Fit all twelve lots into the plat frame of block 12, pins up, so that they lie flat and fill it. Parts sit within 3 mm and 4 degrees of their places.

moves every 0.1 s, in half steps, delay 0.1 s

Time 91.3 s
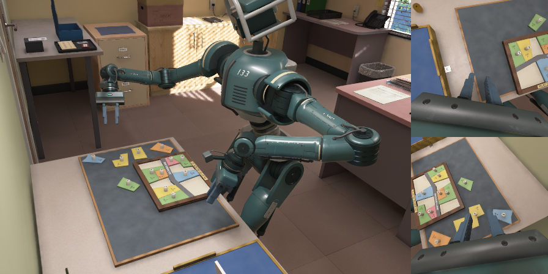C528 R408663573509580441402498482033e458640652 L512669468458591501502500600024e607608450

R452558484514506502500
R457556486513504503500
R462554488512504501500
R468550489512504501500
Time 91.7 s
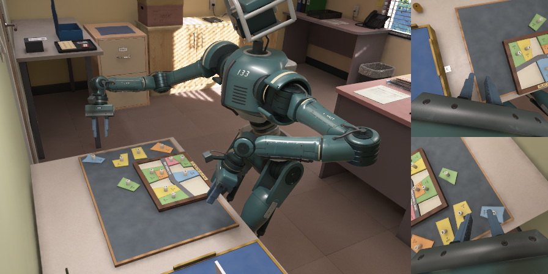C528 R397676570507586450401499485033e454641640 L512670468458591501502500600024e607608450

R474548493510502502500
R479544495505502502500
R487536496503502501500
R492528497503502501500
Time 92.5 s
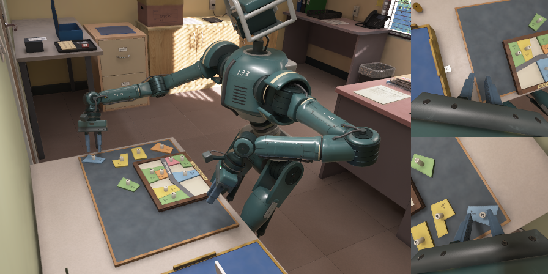C528 R390692568505590457401500488033e452642630 L512670468458591501502500600024e607608450

hold
hold
hold
R497508499
R493518499500502500497
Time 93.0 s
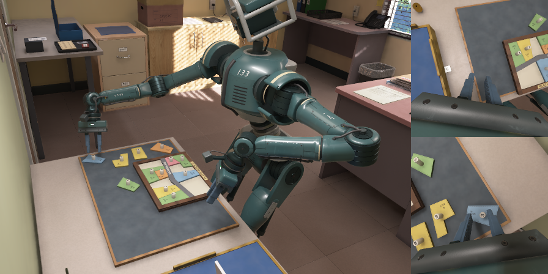C528 R390692568505590457401500488033e452642630 L512670468458591501502500600024e607608450

R495524498
R496526500
R497520499500502500497
R499512498
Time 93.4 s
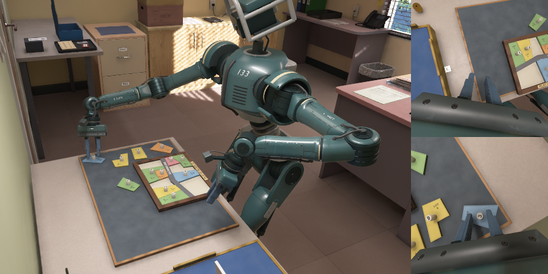C528 R389697568505590457401500489027e452642627 L512670468458591501502500600024e607608450

hold
hold
R500500500500500500479
hold
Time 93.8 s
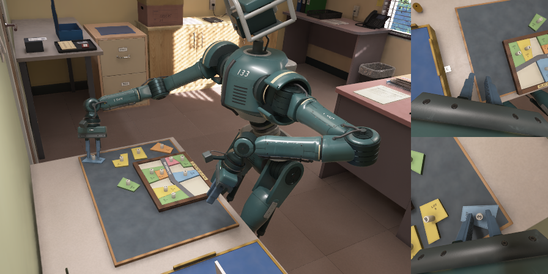C528 R389698567504590457401500490023e452643627 L512670468458591501502500600024e607608450

hold
hold
hold
hold
R500482500
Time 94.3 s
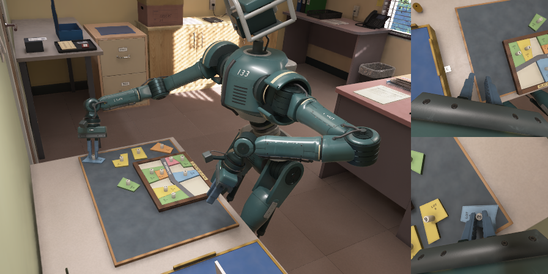C528 R389699567504590457401500490013e452643627 L512670468458591501502500600024e607608450

R500464500
R502450499500502500500
R505446497500506500500
R516460492500516500500e508506525
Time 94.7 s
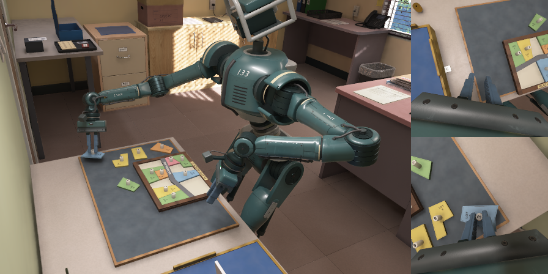C528 R389690567504590457400500491013e452641629 L512670468458591501502500600024e607608450

R527482486498524501500
R536496482498532501500
R540500477498536501500
R542500476498538501500
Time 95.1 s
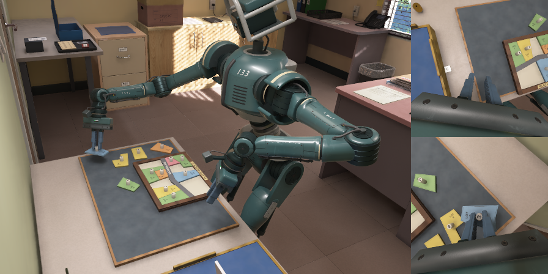C528 R397686563492590457401499515013e456645637 L512670468458591501502500600024e607608450

R543500478498538501500
R543500478500538500500
R540500477500538500500
R540498477498540501500
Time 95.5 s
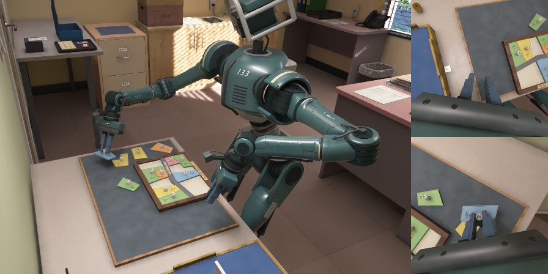C528 R405686559481590460408498540013e458648641 L512670468458591501502500600024e607608450

R543500478498540501500
R542500476501538502500
R542500476501538502500
R540498477500540500500e515528468
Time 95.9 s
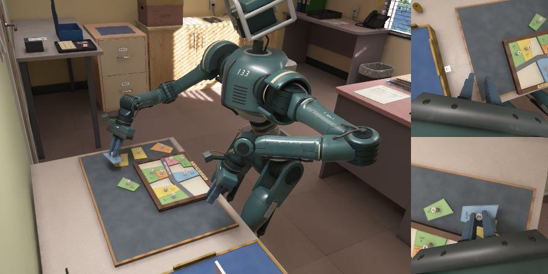C528 R414686553468589467424497565013e461653639 L512670468458591501502500600024e607608450

R540500477500540500500
R542500476501538502500
R543498478501538502500e504512460 L500500500
R543498478501538502500e492498462
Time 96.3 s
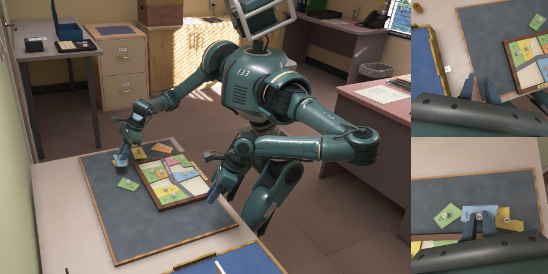C528 R424686548459589478446496584013e464659631 L512670468458591501502500600024e607608450

R540500477501538502500e485488458
R542500476500538500500e484484454
R542500476500538500500e485482449
R541500479502538499500e488482446
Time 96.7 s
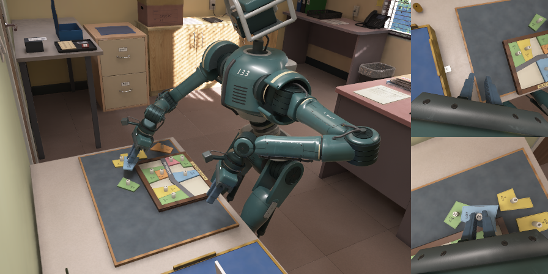C528 R433686543453588491473495596013e462657622 L512669468458591501502500600024e607608450

R541500479503538501500e491480442
R542500476503538501500e494480440
R542500476500538500500e496480439
R540500477500538500500e499478440
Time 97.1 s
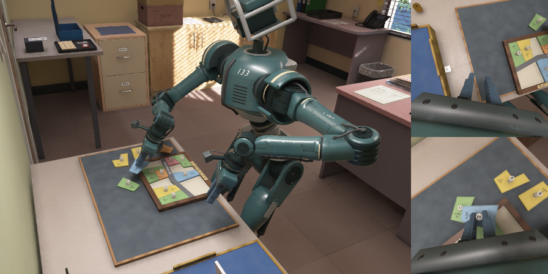C528 R442686538452588506502494600013e460653609 L512670468458591501502500600024e607607449

R543500478503538501500e502476438
R543500478503538501500e495460437
R542500476500538500500e492448439
R540498477500540500500e497448441
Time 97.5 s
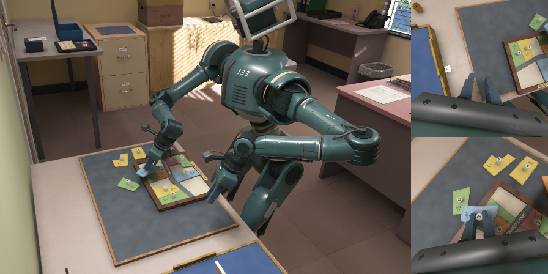C528 R452686533455587521531493595013e459646595 L512670468458591501502500600024e607608450

R541500479502538499500e507456443
R541500479502538499500e515466445
R541502479500536500500e519474450
R534508483500530500500e518480460
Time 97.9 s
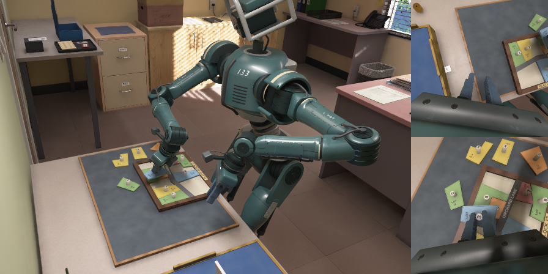C528 R461686528464587534558492581013e461636582 L512669468458591501502500600024e607607450

R524512486502524499500e516486469
R514516493500514500500e509492482
R507518496500506500500e504496491
R504514498e502494495
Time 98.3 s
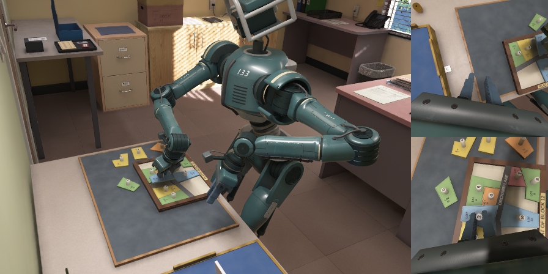C528 R466689526469586540570492571013e464633575 L512670468458591501502500600024e607608449

R500510500e499494498
hold
hold
hold
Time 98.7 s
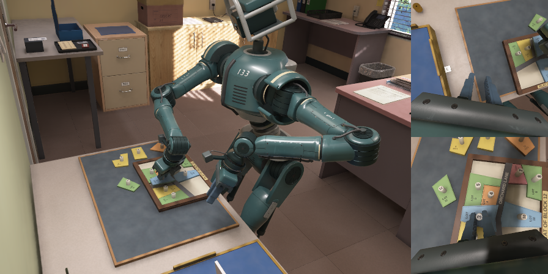C528 R466691525470587540570491571013e464632575 L512669468458591501502500600024e607608450

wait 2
R499506498
R499510498e501494497
R500510500e498488496
R498508501498502501500e496490497
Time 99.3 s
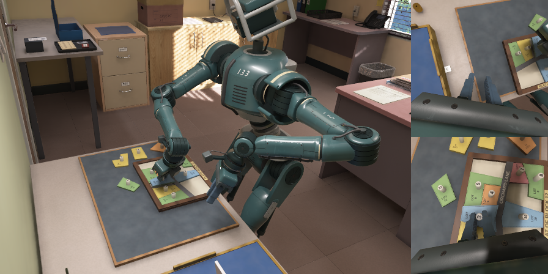C528 R466693525470586540570491571013e464631574 L512669468458591501502500600024e607607450

R498508501e499496498
R500506500
R499504498
hold
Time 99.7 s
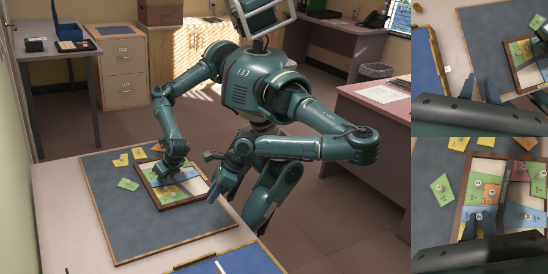C528 R465694525470587540570492571013e464631574 L512669468458591501502500600024e607607450

R498500496
R498502496497500499500
R499506498491500500500
R498510501486500503500
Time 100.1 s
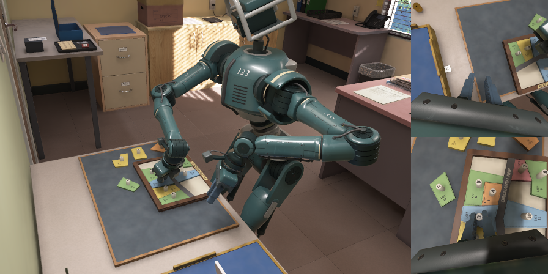C528 R465694525470587539570493571013e464631574 L512669468458591501502500600024e607607450

R499510503486500503500
R499508503487500502500
hold
hold
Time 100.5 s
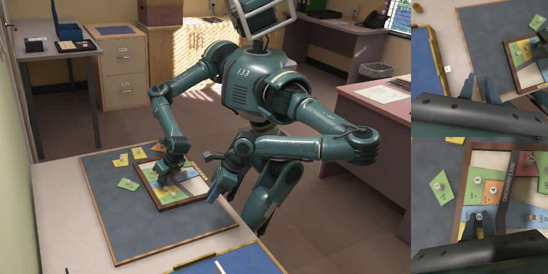C528 R465696525469590530570501571013e461632578 L512669468458591501502500600024e607607449

hold
R500502500500500500510
hold
hold
hold
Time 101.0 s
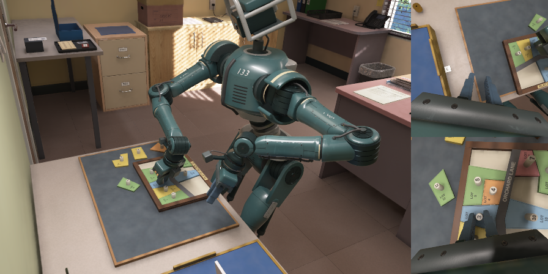C528 R465696525469590530570501571023e461632578 L512669468458591501502500600024e607607449

hold
hold
R500484500
R499470503
R496466506500498500500
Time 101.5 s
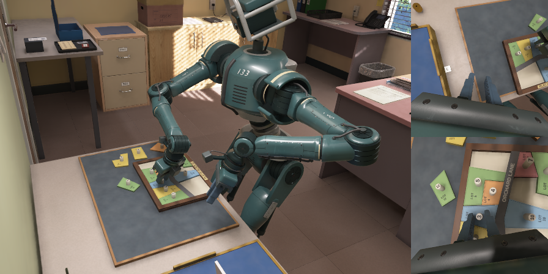C528 R465694525469590530570501571023e461631579 L512669468458591501502500600024e607607449

R490468516500496500510
R481480537499490498500
R468494557499484498500
R459502575499480498500
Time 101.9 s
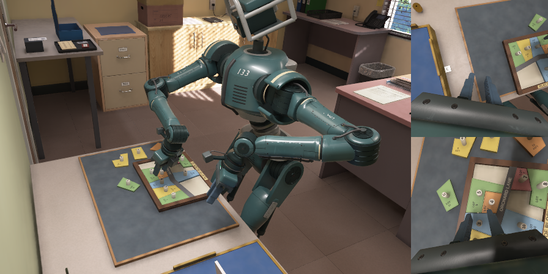C528 R462688531468591527566501575033e456628584 L512670468458591501502500600024e607607450

R454502586499478498500
R450500591500476500500
R450500591502476499500
R451500590501476497500
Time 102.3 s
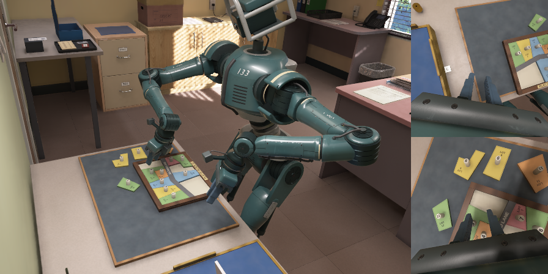C528 R452689550464591520552502586033e447625605 L512669468458591501502500600024e607607450

R450500588499476498500
R451500590499476498500
R453502589501476497500
R459502575501480497500e514474594
